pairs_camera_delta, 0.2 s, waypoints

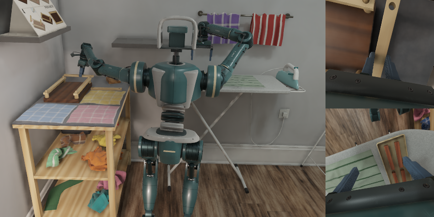R 256 -334 1875, -3 92 39, -99 -7 8, 110. L -602 -250 2070, -28 88 38, 5 -38 92, 25. Base. Camera 660, 3 -92 -39

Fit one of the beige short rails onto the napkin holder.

R: position x=+0 y=+0 z=+0 | L: position x=+2 y=-11 z=-9 grip=-14 | base forward=+0 left=+0 turn_left=+0.0
